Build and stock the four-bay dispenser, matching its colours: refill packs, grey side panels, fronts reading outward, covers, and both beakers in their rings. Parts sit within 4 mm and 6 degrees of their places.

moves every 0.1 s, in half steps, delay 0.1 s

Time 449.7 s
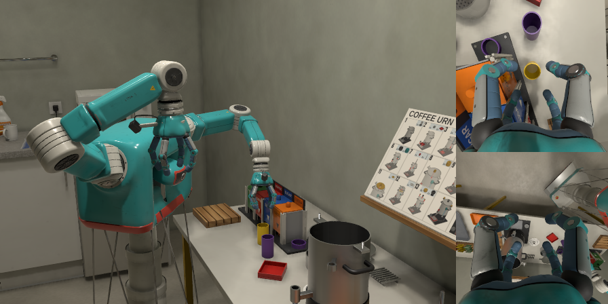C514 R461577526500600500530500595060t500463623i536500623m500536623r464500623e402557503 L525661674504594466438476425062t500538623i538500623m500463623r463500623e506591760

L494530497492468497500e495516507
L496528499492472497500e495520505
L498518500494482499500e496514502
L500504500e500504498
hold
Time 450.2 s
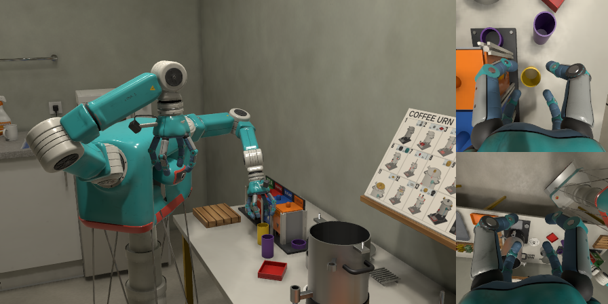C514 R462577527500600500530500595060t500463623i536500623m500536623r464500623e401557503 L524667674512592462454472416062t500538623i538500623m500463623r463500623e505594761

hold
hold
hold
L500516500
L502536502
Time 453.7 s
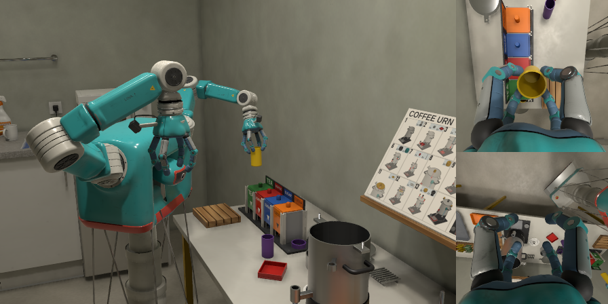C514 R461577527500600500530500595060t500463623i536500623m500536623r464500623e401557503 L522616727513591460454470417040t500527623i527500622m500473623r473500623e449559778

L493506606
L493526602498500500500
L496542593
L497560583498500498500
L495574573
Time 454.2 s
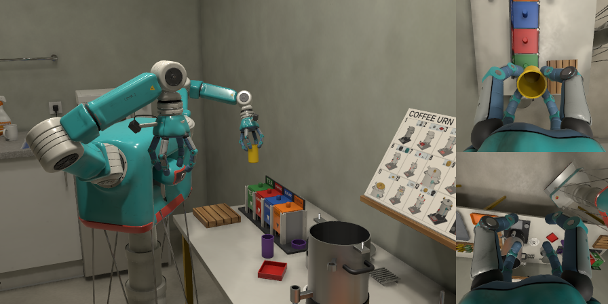C514 R461577527500600500530500595060t500463623i536500623m500536623r464500623e401557503 L521626755515589457454468417040t500527623i527500622m500473623r473500623e443559778

L495584559e519518510
L498592547500502500500
L500598534
L500602528498500498500
L499602520
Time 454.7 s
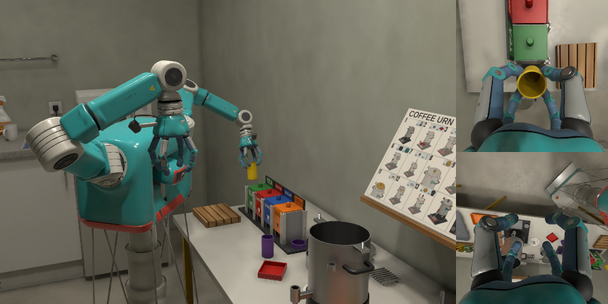C514 R461577527500600500530500595060t500463623i536500623m500536623r464500623e401557503 L520650765514589456453467418040t500527623i527500622m500473623r473500623e452564780

L498598512
L499580506500500500500
L501558504
L500530500
L498510500
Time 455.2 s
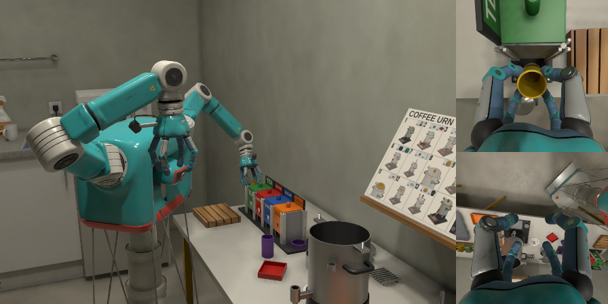C514 R462577527500600500530500595060t500463623i536500623m500536623r464500623e401557503 L520669767515588456453467418040t500527623i527500622m500473623r473500623e464569780

hold
hold
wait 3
L502496498
hold
Lm499515495
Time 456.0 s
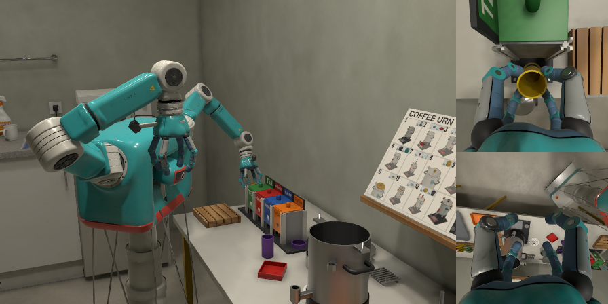C514 R461577527500600500530500595060t500463623i536500623m500536623r464500623e401557503 L520669766515588456453467418040t500527623i527500622m500473623r473500623e464569780

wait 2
L500504498500500498500
L501510494
L501514492500498498500i488499496m499515495r514499495
L499514494i488499496m499515495r514499495
L499512496i488499496m499515495r514499495
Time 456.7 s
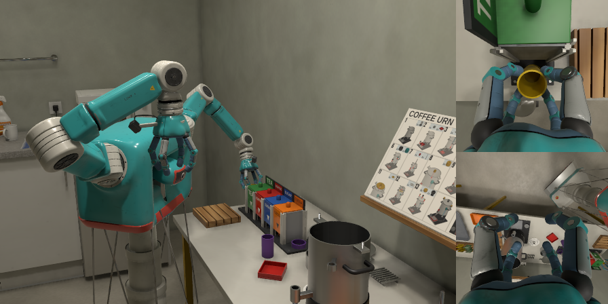C514 R461577527500600500530500595060t500463623i536500623m500536623r464500623e401557503 L521672765516588456453467418040t500527623i527500622m500473623r473500623e466569780

L500512500i488499496m499515495r514499495
L499508504i488499496m499515495r514499495
L497504506i488499496m499515495r514499495
L496506502506500503500i488499496m499515495r514499495
L499510494515500506500i488499496m499515495r514499495
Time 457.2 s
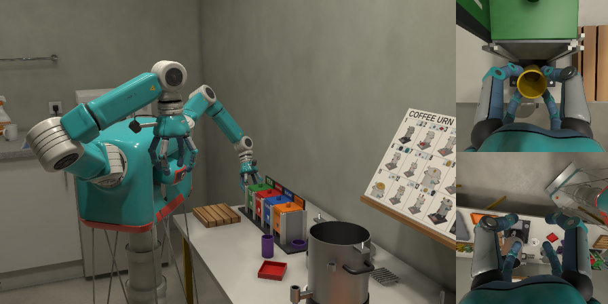C514 R461577527500600500530500595060t500463623i536500623m500536623r464500623e401557503 L520675766516589457454468417040t500527623i527500622m500473623r473500623e468570780

L504512487517500508500i488499496m499515495r514499495
L504512487517500506500i488499496m499515495r514499495
L503508492510500503500i488499496m499515495r514499495
L502504498t500493498i491499498m499511497r511499497
Lt500498499i497500499m500504499r504500499
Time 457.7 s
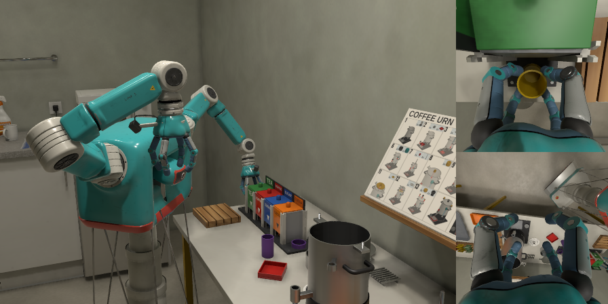C514 R461577527500600500530500595060t500463623i536500623m500536623r464500623e401557503 L521678763512594467455476414041t500527623i527500623m500473623r473500623e470571779

Lt500501500i501500500m500499500r499500500
Lt500502500i502500500m500498500r498500500
Lt500503500i503500500m500497500r497500500
hold
Lt500502500m500497500
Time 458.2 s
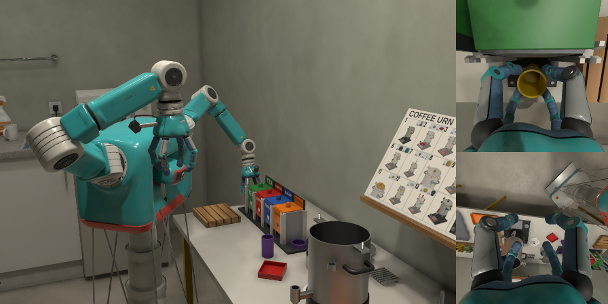C514 R461577527500600500530500595060t500463623i536500623m500536623r464500623e401557503 L521678764512594467455476414050t500531623i531500623m500468624r469500623e470571779

Lr499500500
Lt500501500i501500500m500499499
Lr499500500
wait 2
L498480502
L495460507t500504500i505500500m500496500r496500500
L492438517504500501500t500506500i506500500m500494500r494500500
L489424522506500503500r495500500
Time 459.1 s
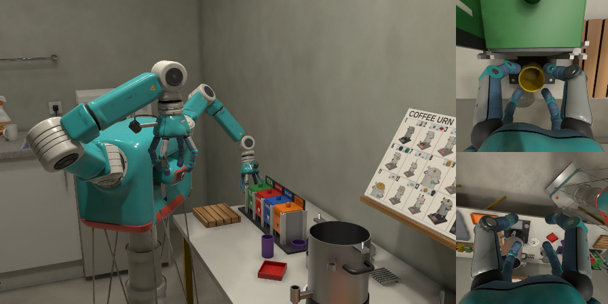C514 R461577527500600500530500595060t500463623i536500623m500536623r464500623e401557503 L520671765512594468455477414056t500535623i535500623m500465623r465500623e464568780

L492412501513500504500
L500406470517500506500
L504416439521500507500
L506434419521498507500
L506452404521498507500
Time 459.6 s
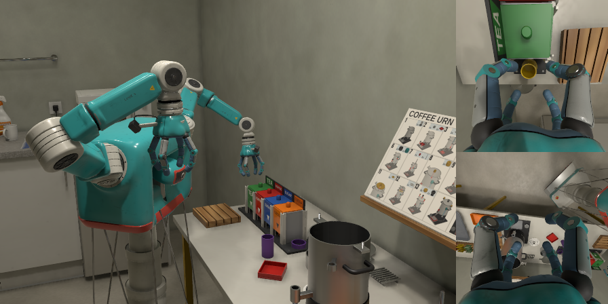C514 R461577527500600500530500595060t500463623i536500623m500536623r464500623e401557503 L520648753506599485456490411062t500538623i537500623m500462623r462500623e455562779

L507468396519500508500
L508482392519500508500
L508492390519498508500
L508500390519498508500
L508506390519498508500
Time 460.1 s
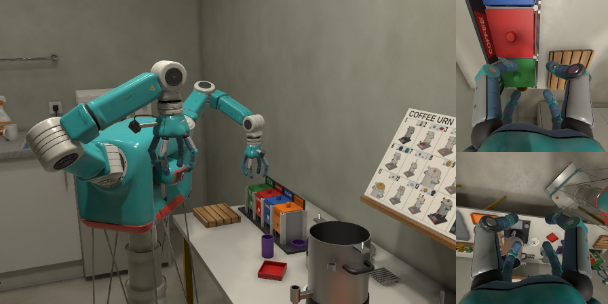C514 R461577527500600500530500595060t500463623i536500623m500536623r464500623e401557503 L522646727500600502456501410062t500538623i537500623m500462623r462500623e476568776

L506510390521498507500
L506514390521500507500e630542429
L508516392519500506500
L506518392519500506500
L504522393519500508500
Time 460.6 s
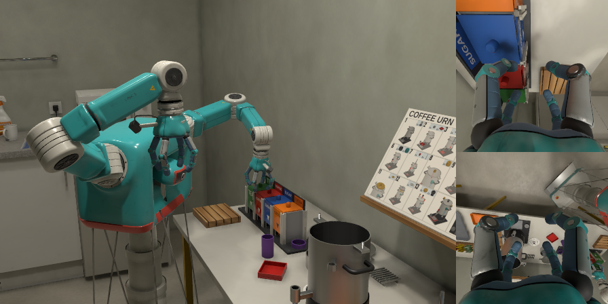C514 R462577526500600500530500595060t500463623i536500623m500536623r464500623e401557503 L524650699493598520456515412062t500538623i537500623m500462623r462500623e509580756

L506526392519500508500
L506528392521500507500
L504528393519500506500
L503528395512500502500
L503530399504500501500
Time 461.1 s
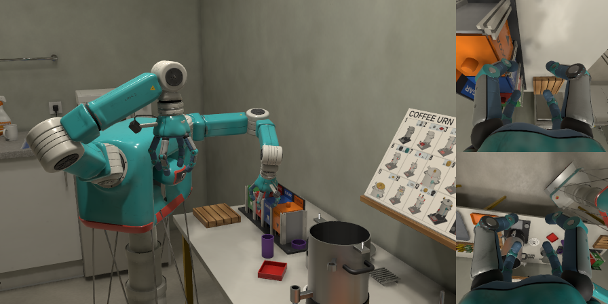C514 R462578526500600500530500595060t500463623i536500623m500536623r464500623e401557503 L526659668487592537455528415062t500538623i537500623m500462623r462500623e526591721

L505532399
L506532402
L504526419
L501520441
L500510470
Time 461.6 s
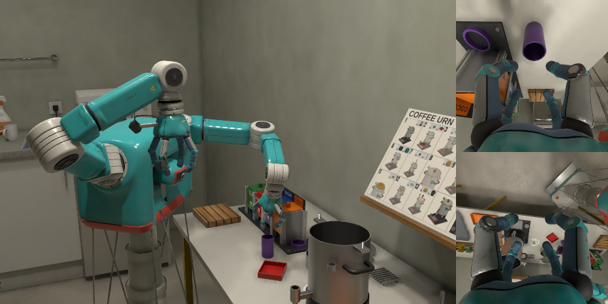C514 R462578526500600500530500595060t500463623i536500623m500536623r464500623e401557503 L527666648487592537454527415062t500538623i537500623m500462623r462500623e527598698

hold
L500498500
L498498500500500500500
L498498500
hold
hold
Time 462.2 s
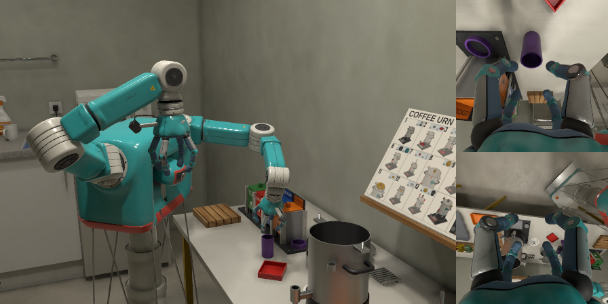C514 R462577526500600500530500595060t500463623i536500623m500536623r464500623e401557503 L527666647487592537454527415062t500538623i537500623m500462623r462500623e527598697

hold
hold
L498498502
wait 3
L500518500
L500540498500502500500
L500554498
L500554498t500496500i496500500m500504500r505500500
